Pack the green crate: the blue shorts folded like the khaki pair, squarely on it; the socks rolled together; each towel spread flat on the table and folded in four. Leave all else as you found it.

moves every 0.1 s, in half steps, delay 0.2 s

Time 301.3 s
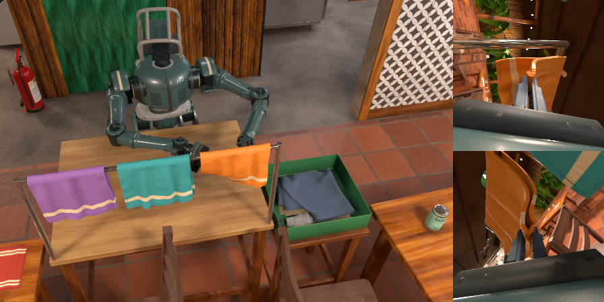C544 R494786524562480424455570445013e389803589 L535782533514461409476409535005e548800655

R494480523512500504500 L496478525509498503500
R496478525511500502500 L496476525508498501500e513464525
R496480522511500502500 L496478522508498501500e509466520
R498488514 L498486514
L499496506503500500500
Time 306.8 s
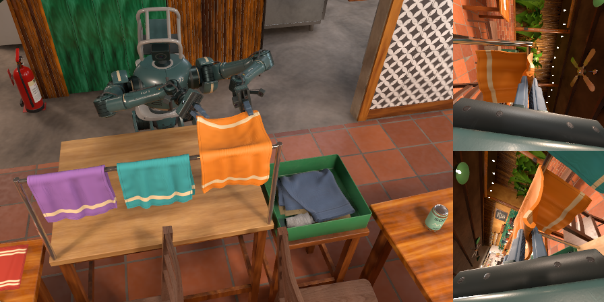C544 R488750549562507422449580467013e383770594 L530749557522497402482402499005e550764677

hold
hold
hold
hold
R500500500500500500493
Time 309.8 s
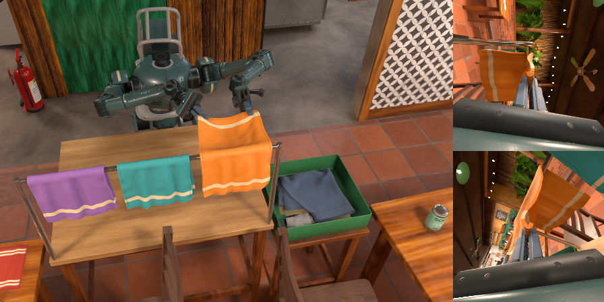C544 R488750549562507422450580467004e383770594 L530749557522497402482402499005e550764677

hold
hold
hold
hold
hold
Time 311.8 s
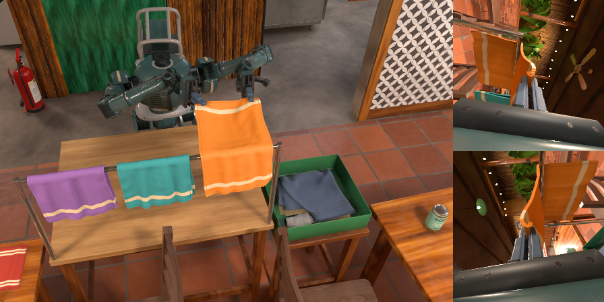C544 R487733553562501421493600496004e388770595 L529733563508500400498400500005e548759684

R495424528507500493500 L492426527504502502500
R493416532506500498500 L492416530504502502500
R492424530e515448536 L493424529
R494442523503500500500 L493442522503500500500
R498470511 L497470509
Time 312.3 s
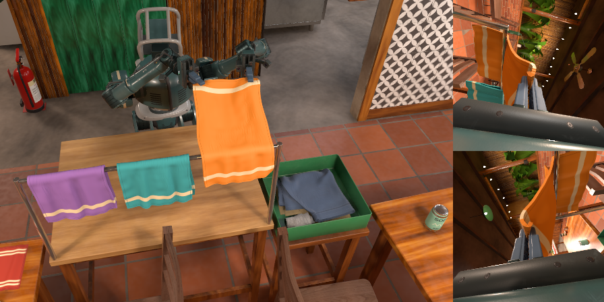C544 R485714560561503421499600503004e393759602 L527714570505503400501400497005e544753685

R500490503 L500490503501500502500
hold
hold
hold
hold
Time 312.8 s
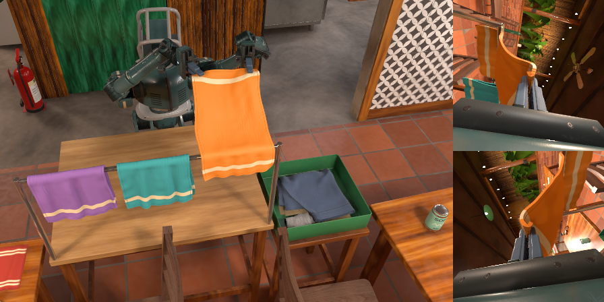C544 R485710561561503421499600504004e394756604 L527710571506503400501400497005e543752684

R500500500
L500500500
Le498494504
B494501498
B481502494
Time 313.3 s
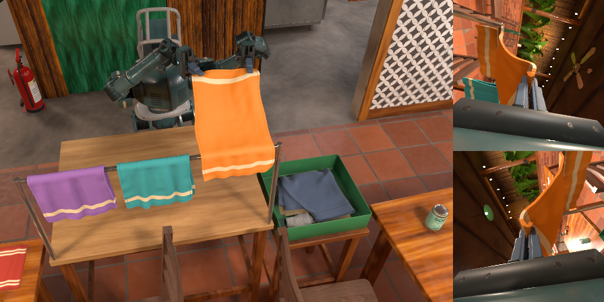C544 R485710561561503421499600504004e394756604 L527711571506503400501400497005e543751684

B465503490
B452504486
B444506484
B441506482
B442506483
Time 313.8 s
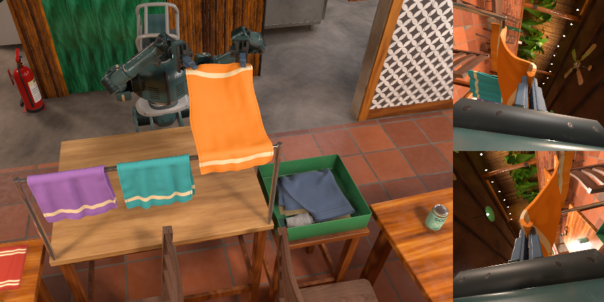C544 R476710577558503419499600504004e386756623 L518710585502503400501400497005e538751698

B449505485
B460504488
B475503492
B490501497
hold
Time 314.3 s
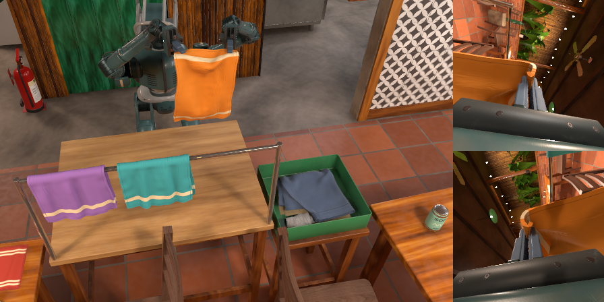C544 R465710599554503416500600503004e378756649 L508710605497503400501400497005e533751717

hold
hold
hold
hold
hold
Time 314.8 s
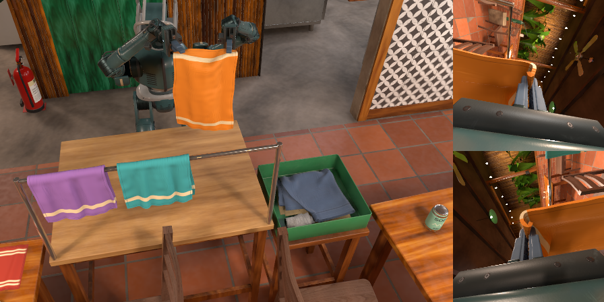C544 R465710599554503416500600504004e378756649 L508710605497503400501400497005e533751717

hold
hold
hold
hold
hold
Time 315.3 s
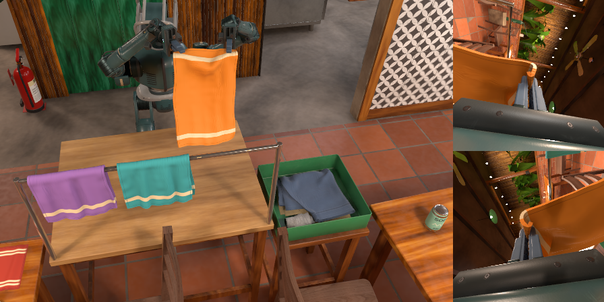C544 R465710599554503416500600504004e378756649 L508710605497503400501400497005e533751717

hold
hold
hold
hold
hold
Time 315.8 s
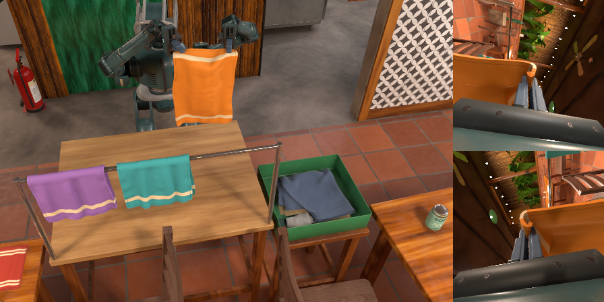C544 R465710599554503416500600504004e378756649 L508710605497503400501400497005e533751717

hold
hold
hold
hold
hold
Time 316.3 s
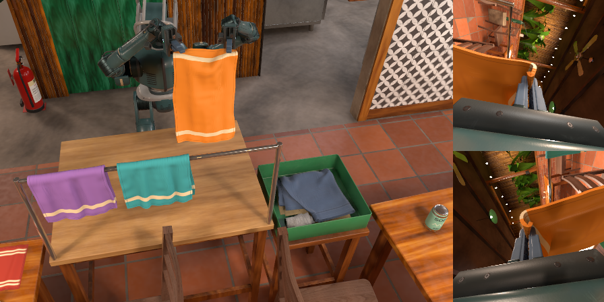C544 R465710599554503416500600504004e378756649 L508710605497503400501400497005e533751717

hold
hold
hold
hold
hold
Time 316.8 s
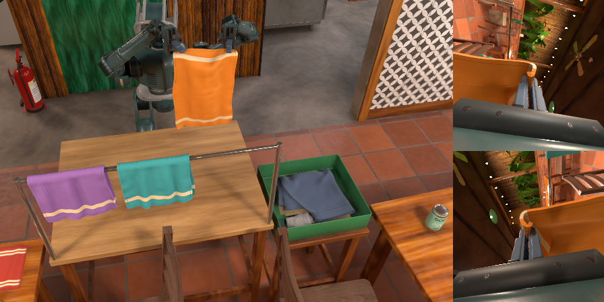C544 R465710599554503416500600504004e378756649 L508710605497503400501400497005e533751717

hold
hold
hold
hold
hold
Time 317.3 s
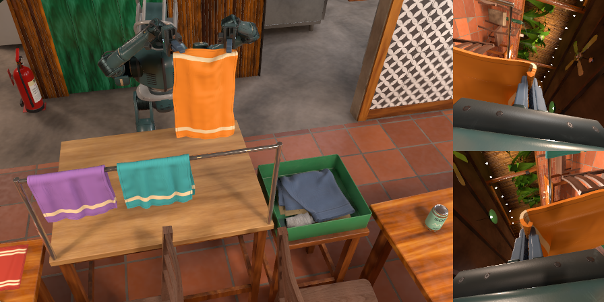C544 R465710599554503416500600504004e378756649 L508710605497503400501400497005e533751717

hold
hold
hold
hold
hold
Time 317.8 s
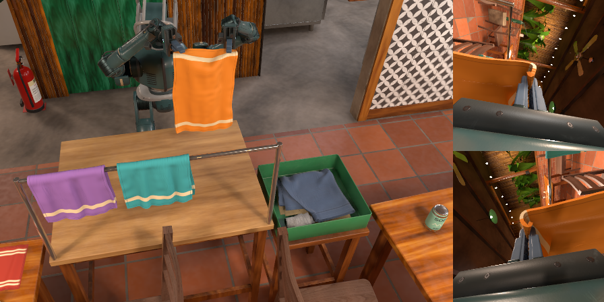C544 R465710599554503416500600504004e378756649 L508710605497503400501400497005e533751717

hold
hold
hold
hold
hold
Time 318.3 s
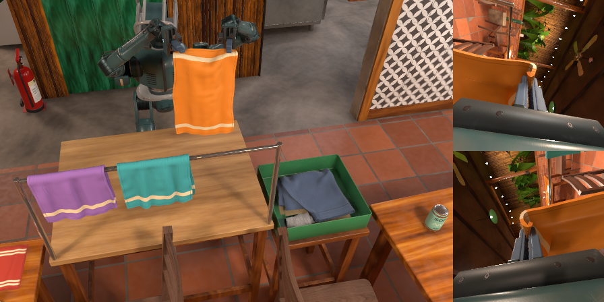C544 R465711599554503416500600504004e378756649 L508710605497503400501400497005e533751717

hold
hold
hold
hold
hold
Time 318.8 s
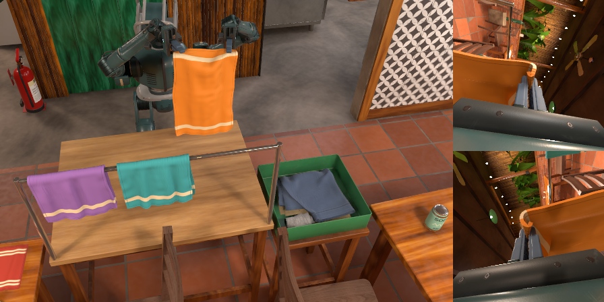C544 R465710599554503416500600504004e378756649 L508710605497503400501400497005e533751717

hold
hold
hold
hold
hold
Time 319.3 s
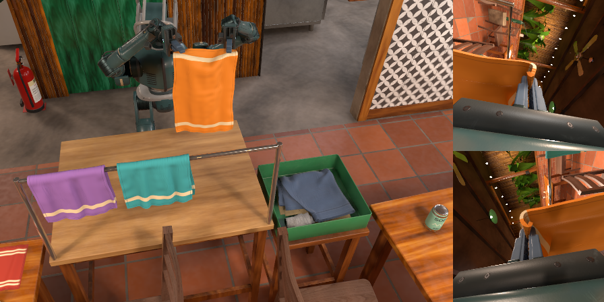C544 R465711599554503416500600504004e378756649 L508710605497503400501400497005e533751717

hold
hold
hold
hold
hold
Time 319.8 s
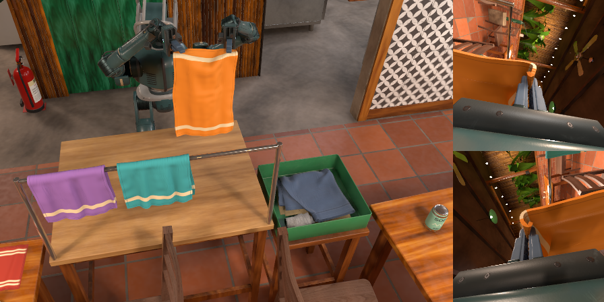C544 R465711599554503416500600504004e378756649 L508710605497503400501400497005e533751717

hold
hold
hold
hold
hold
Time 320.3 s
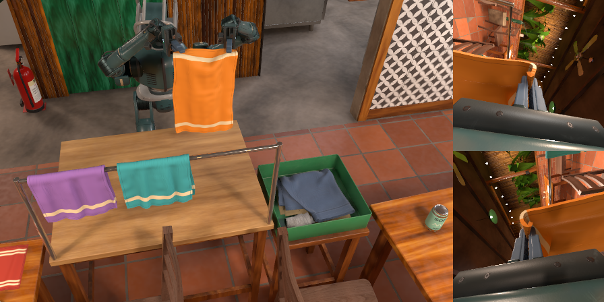C544 R465711599554503416500600504004e378756649 L508710605497503400501400497005e533751717

hold
hold
hold
hold
hold
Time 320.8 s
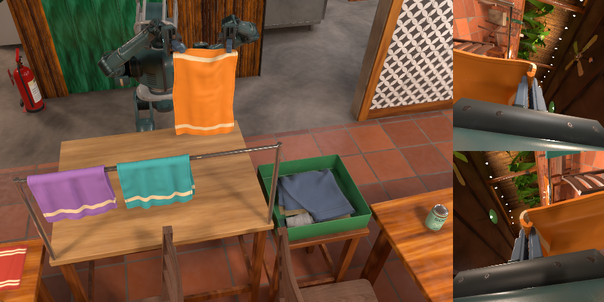C544 R465711599554503416500600504004e378756649 L508710605497503400501400497005e533751717

hold
hold
hold
hold
hold
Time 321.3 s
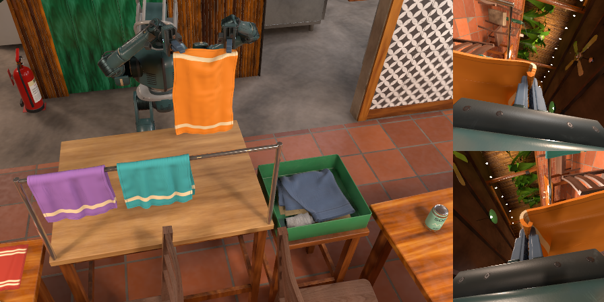C544 R465710599554503416500600504004e378756649 L508710605497503400501400497005e533751717

hold
hold
hold
hold
hold
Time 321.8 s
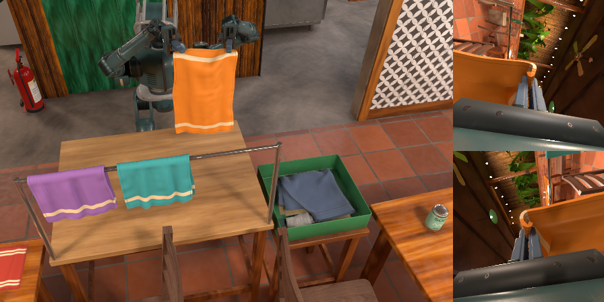C544 R465710599554503416500600504004e378756649 L508710605497503400501400497005e533751717

hold
hold
hold
hold
hold
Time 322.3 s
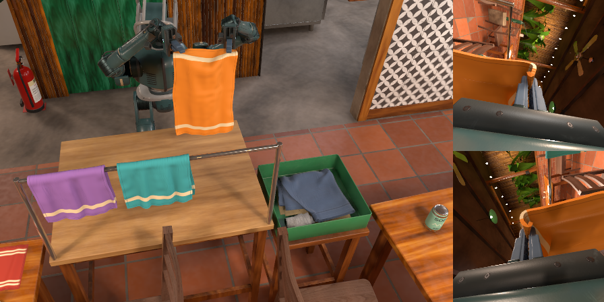C544 R465710599554503416500600504004e378756649 L508710605497503400501400497005e533751717

hold
hold
hold
hold
hold
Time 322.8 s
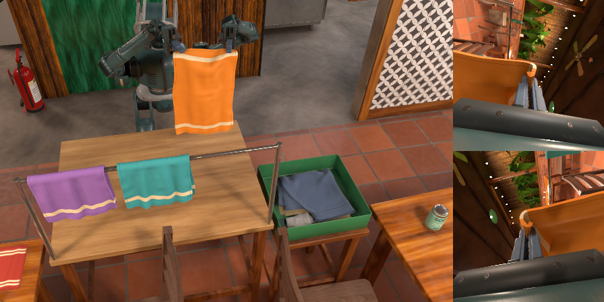C544 R465710599554503416500600504004e378756649 L508710605497503400501400497005e533751717

hold
hold
hold
hold
hold
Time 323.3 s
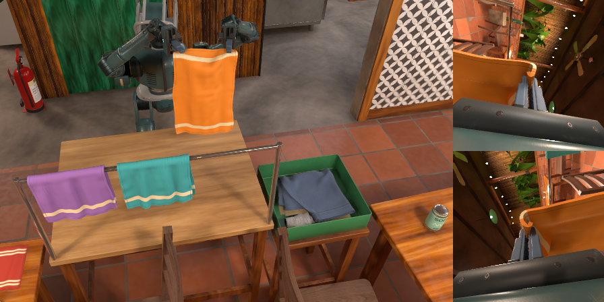C544 R465710599554503416500600504004e378756649 L508710605497503400501400497005e533751717

hold
hold
hold
R496502483 L495502486
R490504465500498500500 L491504470500498500500
